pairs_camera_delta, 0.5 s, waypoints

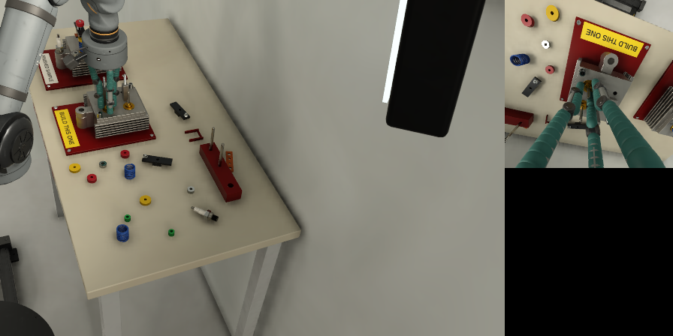R -364 -161 1330, -15 70 70, -98 -17 -4, 20. Base. Camera 1808, 15 -70 -70

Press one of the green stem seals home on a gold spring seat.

position x=+3 y=-11 z=-11 grip=+5 | base forward=+0 left=+0 turn_left=+0.0
